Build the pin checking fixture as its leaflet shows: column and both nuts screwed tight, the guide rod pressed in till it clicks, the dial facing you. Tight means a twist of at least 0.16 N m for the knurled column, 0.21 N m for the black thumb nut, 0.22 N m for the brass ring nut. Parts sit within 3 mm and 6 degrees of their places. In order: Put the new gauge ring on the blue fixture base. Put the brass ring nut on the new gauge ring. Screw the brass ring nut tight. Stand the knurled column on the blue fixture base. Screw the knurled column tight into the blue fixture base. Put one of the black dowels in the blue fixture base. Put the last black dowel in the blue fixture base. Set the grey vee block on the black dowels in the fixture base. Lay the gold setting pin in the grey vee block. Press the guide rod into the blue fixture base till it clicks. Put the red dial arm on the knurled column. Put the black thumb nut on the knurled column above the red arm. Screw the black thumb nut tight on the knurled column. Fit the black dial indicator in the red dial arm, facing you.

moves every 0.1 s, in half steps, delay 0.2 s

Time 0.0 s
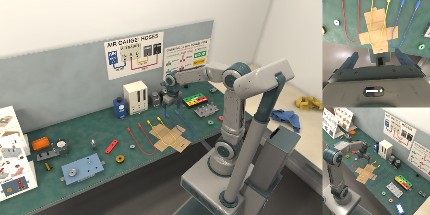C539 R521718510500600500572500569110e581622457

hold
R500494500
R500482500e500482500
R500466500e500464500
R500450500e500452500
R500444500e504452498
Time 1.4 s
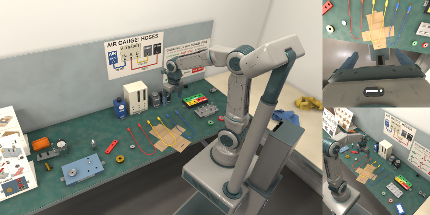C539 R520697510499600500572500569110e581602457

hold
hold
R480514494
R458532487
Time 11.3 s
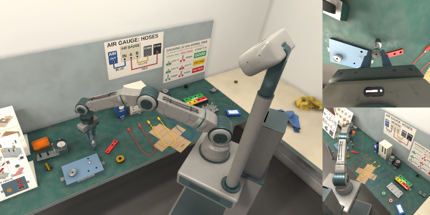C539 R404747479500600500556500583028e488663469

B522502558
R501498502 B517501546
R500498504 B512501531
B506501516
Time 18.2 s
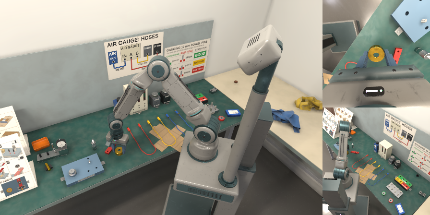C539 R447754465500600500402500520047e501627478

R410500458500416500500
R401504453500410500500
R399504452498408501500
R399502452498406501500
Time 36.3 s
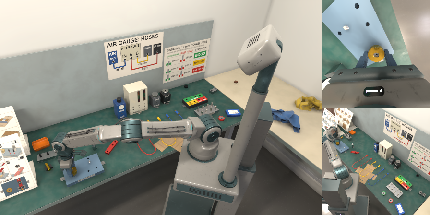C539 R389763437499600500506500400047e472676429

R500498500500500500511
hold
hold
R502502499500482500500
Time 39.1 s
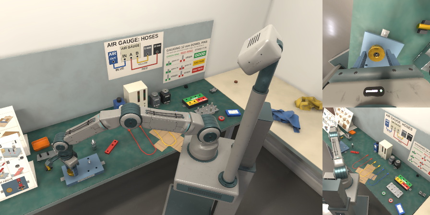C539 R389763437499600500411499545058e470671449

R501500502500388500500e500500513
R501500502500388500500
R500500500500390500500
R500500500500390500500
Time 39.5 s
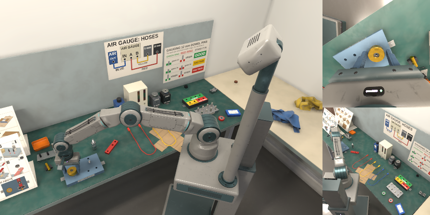C539 R389763437499600500405499469058e470671452

R500500500502388499500
R500500500502388499500
R500500500500388500500
R499500503500406500500
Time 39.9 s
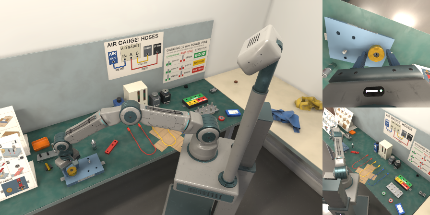C539 R389763436499600500455500411058e469672456

R500498500500446500500
R500500500500482500500
hold
R500500500
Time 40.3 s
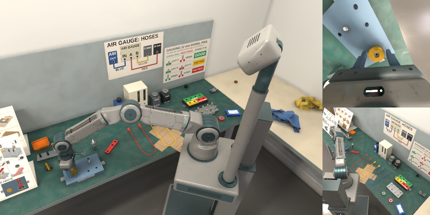C539 R389763436499600500507500400058e469673458

R500500500500500500480
hold
hold
hold
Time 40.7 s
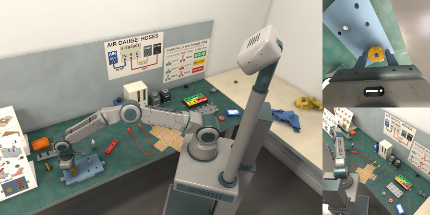C539 R389763437499600500507500400047e469673458

R500500500500516500500
R500500500500558500500
R500500500498594501500
R500500500498612501500
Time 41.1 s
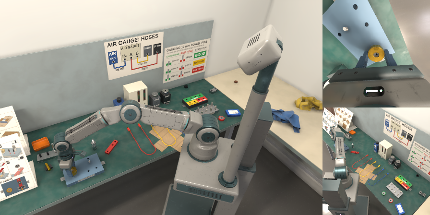C539 R389763437499600500499500400047e469673458

R500500500498614501500
R500500500498614501500
R500500500498614501500
R500498500501614502500
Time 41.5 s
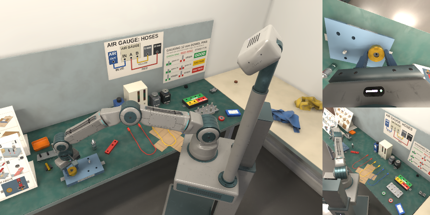C539 R389763437500600500423500437047e470672454

R500498500501614502500
R500498500501612502500
R500498500499612503500
R500498500499614503500
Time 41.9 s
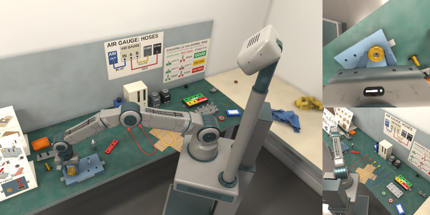C539 R389763437500600500400500502047e470671451

R500498500501614502500
R500498500501614502500
R500498500501614502500
R500498500501614502500
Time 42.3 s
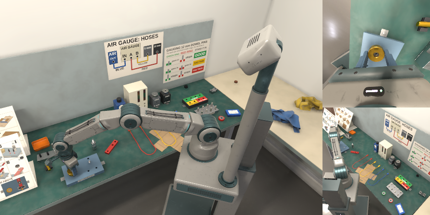C539 R389763437500600500439500579047e470671446

R500498500500614500500
R500498500500614500500
R500498500500612500500
R500498500500612500500
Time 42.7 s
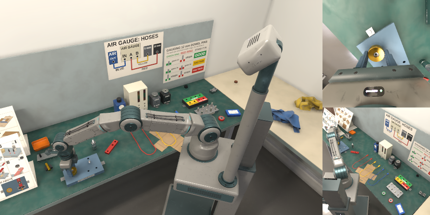C539 R389763437499600500514500599047e471671442

R500498500501614502500
R500498500501614502500e504504472
R500498500500614500500
R500498500498614501500
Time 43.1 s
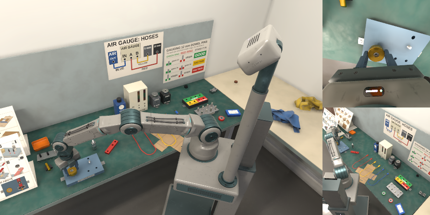C539 R389763437499600500581500559047e471672438

R500498500500614500500
R500498500501614502500
R500498500501614502500
R500496500501614502500
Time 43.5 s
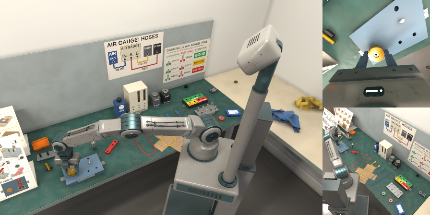C539 R389763437500600500600500493047e472673435

R500496500501612502500
R500496500501612502500
R500496500501614502500
R500496500501614502500
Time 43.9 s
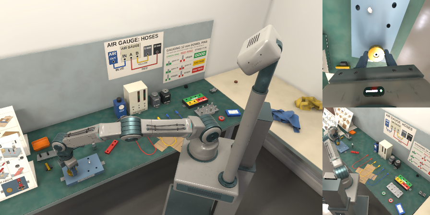C539 R389763437500600500557500418047e472676431

R502496499501598502500
R502496499501558502500
R502498499500524500500
hold
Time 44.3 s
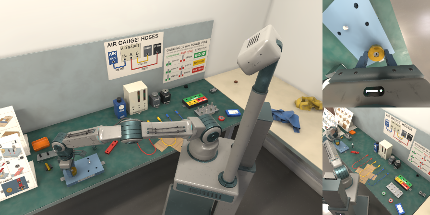C539 R389763437499600500498500400047e473676429

R502498499
R502498499500500500514
R502498499500500500511
hold
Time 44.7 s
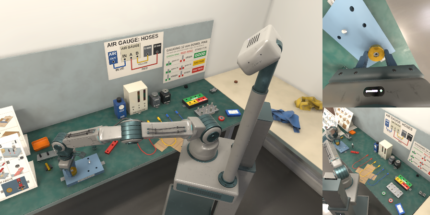C539 R389763437499600500495500400047e473677429

hold
R501502502500490500500
R501500502500462500500
R501500502500438500500
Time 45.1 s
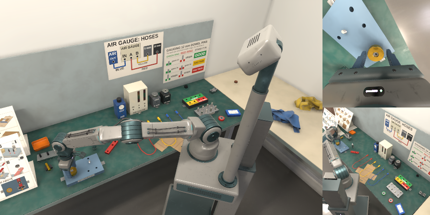C539 R389763436499600500498500400058e473676429

R500500500500426500500
R500500500502436499500e499500503
R500498500500464500500
R500500500500488500500
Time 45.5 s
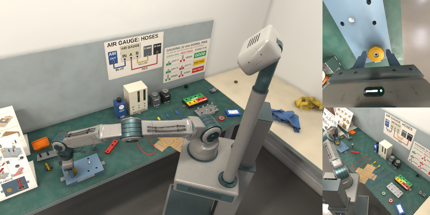C539 R389763437499600500541501409058e472675430

hold
hold
R500500500500502500480
hold
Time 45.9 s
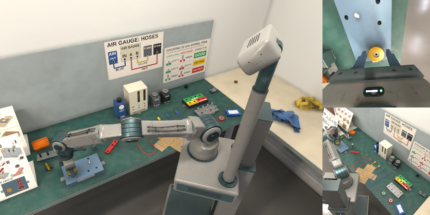C539 R389763437499600500546501411058e472675430

hold
hold
R502500499500510500500
R502500499500538500500
R500500500500564500500
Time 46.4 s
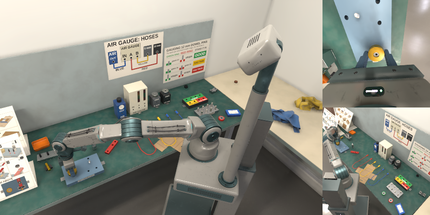C539 R389763437499600500546501411047e472675430

R499500498500576500500
R500500500500566500500
R502498499497540499500
hold
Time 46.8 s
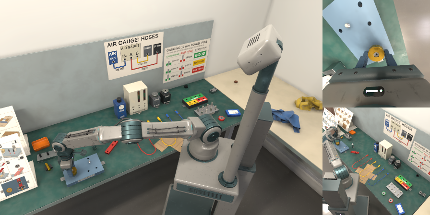C539 R389763437499600501503501400048e473677428

hold
R500498500501502502515
R500498500500502500512
R500498500500502500500
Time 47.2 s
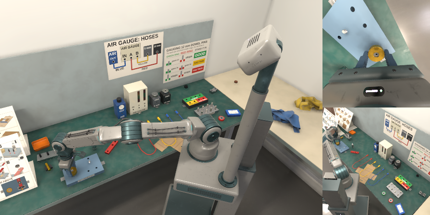C539 R389763437499600500496500400049e473677429

hold
hold
R500484500
R501464502500498500500
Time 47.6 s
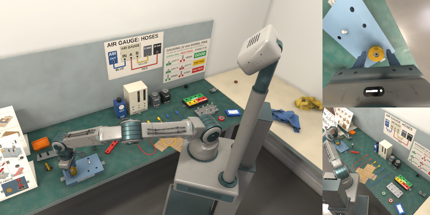C539 R389763437499600500496500400059e473677429

R506454517500476500500
R516458539500446500482
R522468562500426500500
R526474576500418500500
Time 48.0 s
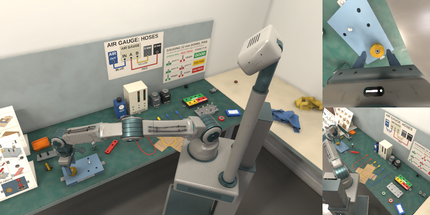C539 R390755440499600500513500401045e474670430

R531480581501414497500
R531480582501412497500e509456540
R530478583500414500500
R530474583500414500500
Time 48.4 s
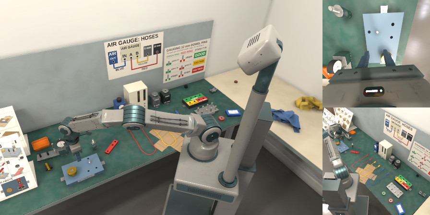C539 R396751456500600500566500425041e476660438

R530472583500414500500
R530472583501414497500
R529474581501416497500
R529478577499422498500
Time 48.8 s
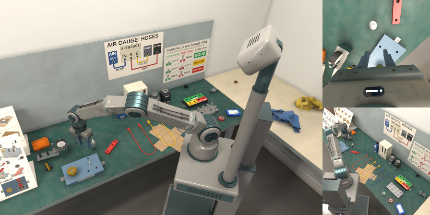C539 R401746471499600500595501469041e478652445

R522492558500434500500
R514508540500450500500
R506514517500470500500
hold
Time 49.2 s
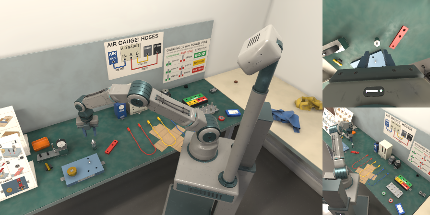C539 R406743484499600500598501519041e481646457

hold
hold
R500522500501500497500
R500546500
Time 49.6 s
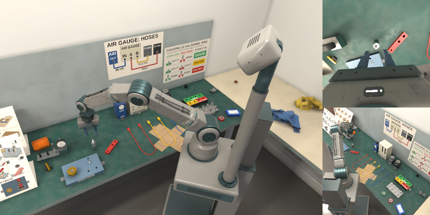C539 R406744486499600500596501528041e481646459

R500562500
R500562500
R503556501
R500548500
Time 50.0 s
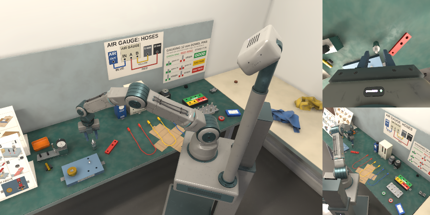C539 R406753486501600500596499528041e478651459

R500538500
R500532500
R500518500
hold
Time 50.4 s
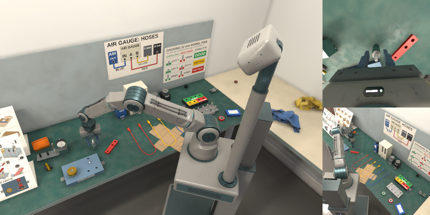C539 R406763486501600500596499528041e475656460

R500500500
R500500500500500500475
hold
hold
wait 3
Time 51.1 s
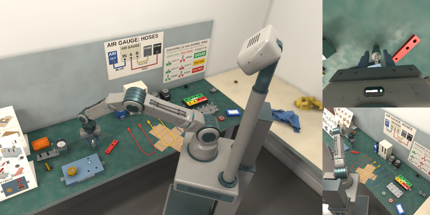C539 R406764486500600500596499528041e475657460

hold
hold
R502488499
R502468499
R500448500
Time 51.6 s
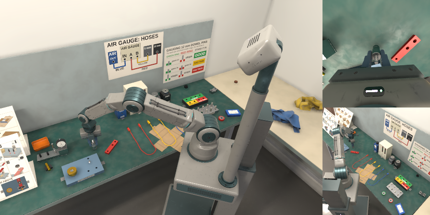C539 R406764486500600500596499528025e475657460

R500440500
R500452500
R500474500
hold
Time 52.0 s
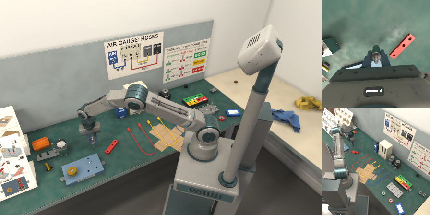C539 R406755486500600500596499528025e478651459

hold
hold
R499492498500478500500
R500488496500452500500
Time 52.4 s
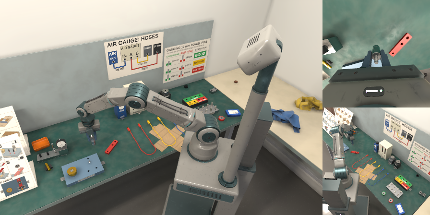C539 R406753486501600500596499528025e478651459

R500486491498428501500
R502488486497416499500
R500490480499408498500
R499492478500406500500
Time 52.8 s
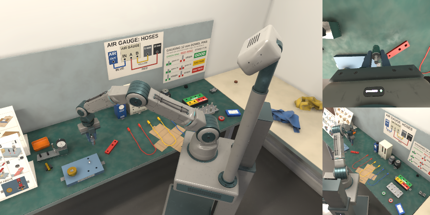C539 R406751484500600500575500567025e479649462

R501492478500406500500
R501494478498406501500
R500496476497406499500
R500498476499406498500
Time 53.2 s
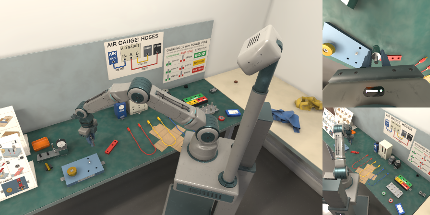C539 R406750480500600500518500598025e481647465

R501496478500406500500
R500496476498404501500
R500496476498406501500
R500498476500406500500e502498508
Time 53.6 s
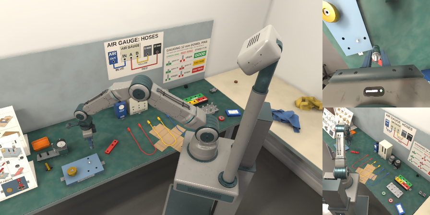C539 R406750475500600500453500588025e482646469

R500498476500406500500e502500508
R500498476500404500500
R501498478500406500500
R501496478500406500500
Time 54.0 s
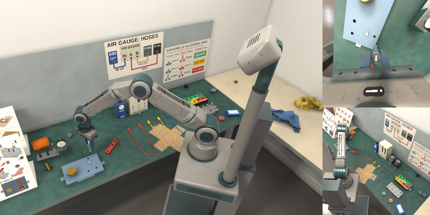C539 R406750470500600500408500540025e482646471

R502496475500406500500
R500498476499406498500
R500500476497406499500
R500500476498404501500
